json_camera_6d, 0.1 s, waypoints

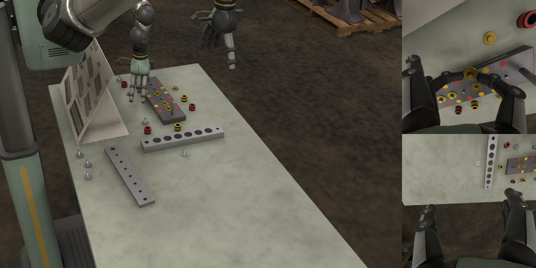R 56 -233 1294, -6 80 60, -41 -57 71, 126, tips 0 -75 145, 23 74 147, 0 74 147, -23 74 147. L -243 -184 1795, -5 80 60, 9 -60 80, 21, tips 0 22 129, 23 -92 138, 0 -17 131, -23 -82 143. Base. Camera 1008, 6 -80 -60
{"right": {"position": [0.056, -0.233, 1.294], "rotation": [-0.910, 0.207, -0.360, -0.411, -0.569, 0.713], "gripper": 0.126, "thumb": [0.000, -0.075, 0.145], "index": [0.023, 0.074, 0.147], "middle": [0.000, 0.074, 0.147], "ring": [-0.023, 0.074, 0.147]}, "left": {"position": [-0.243, -0.184, 1.795], "rotation": [-0.995, -0.095, 0.036, 0.086, -0.597, 0.798], "gripper": 0.021, "thumb": [0.000, 0.022, 0.129], "index": [0.023, -0.092, 0.138], "middle": [0.000, -0.017, 0.131], "ring": [-0.023, -0.082, 0.143]}, "base": [0.000, 0.000, 0.000]}

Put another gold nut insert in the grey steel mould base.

{"right": {"position": [0.056, -0.233, 1.294], "rotation": [-0.910, 0.208, -0.359, -0.411, -0.568, 0.713], "gripper": 0.126, "thumb": [0.000, -0.075, 0.145], "index": [0.023, 0.074, 0.147], "middle": [0.000, 0.074, 0.147], "ring": [-0.023, 0.074, 0.147]}, "left": {"position": [-0.227, -0.195, 1.805], "rotation": [-0.950, -0.222, 0.218, 0.307, -0.563, 0.767], "gripper": 0.007, "thumb": [0.000, 0.019, 0.128], "index": [0.023, -0.092, 0.138], "middle": [0.000, -0.011, 0.128], "ring": [-0.023, -0.082, 0.143]}, "base": [0.000, 0.000, 0.000]}
